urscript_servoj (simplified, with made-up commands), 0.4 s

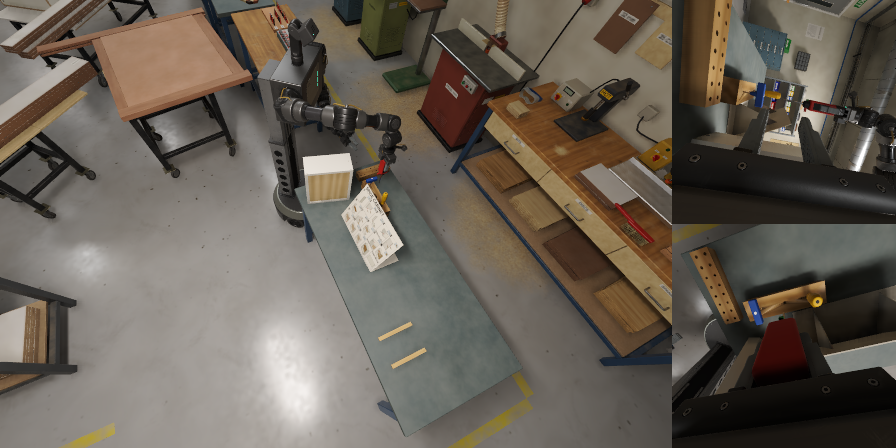R joints 113 21 -130 71 -67 30 -79, 636 -291 361, 0 0 -100, 60 -80 0, 42. L joints -1 17 -58 106 22 -3 -83, 427 -28 186, 79 -61 1, -1 1 100, 40. Torso joints 872. Base. Camera 611 -1370 1575, -10 47 -88, 96 27 4
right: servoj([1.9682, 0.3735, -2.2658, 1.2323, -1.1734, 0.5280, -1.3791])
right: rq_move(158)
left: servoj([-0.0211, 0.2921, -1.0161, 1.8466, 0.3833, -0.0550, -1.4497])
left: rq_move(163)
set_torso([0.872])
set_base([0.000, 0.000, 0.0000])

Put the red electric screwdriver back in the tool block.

right: servoj([1.8470, 0.3955, -2.2295, 1.2402, -1.1300, 0.4126, -1.3634])
right: rq_move(180)
left: servoj([-0.0226, 0.2937, -1.0161, 1.8472, 0.3837, -0.0525, -1.4492])
set_base([0.000, 0.000, -0.0001])
